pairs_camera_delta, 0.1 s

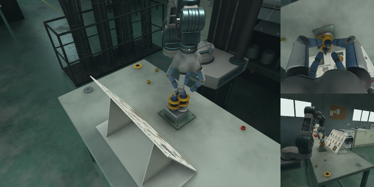R 175 -29 747, 6 76 65, -40 61 -68, 48, tips 0 -34 157, 33 0 157, 0 33 156, -32 0 157. Base. Camera 1503, -6 -76 -65

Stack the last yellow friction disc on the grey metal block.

position x=-18 y=-38 z=+15 rotation rx=-0.1 ry=-1.1 rz=-1.0 grip=+19 thumb thumb_x=+0 thumb_y=-9 thumb_z=+0 index index_x=+10 index_y=+0 index_z=+0 middle middle_x=+0 middle_y=+10 middle_z=+1 ring ring_x=-11 ring_y=+0 ring_z=+0 | base forward=+0 left=+0 turn_left=+0.0
